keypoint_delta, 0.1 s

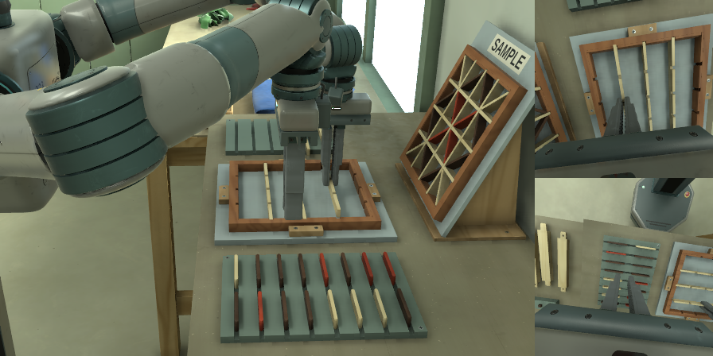R 38 446 839, 0 100 0, -4 0 100, 18. L 124 563 1176, -1 100 1, -100 0 -5, 5. Camera 602, 0 43 90, 100 0 0

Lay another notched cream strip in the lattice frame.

R500500500500500500500500500 L500504500505501500495501500
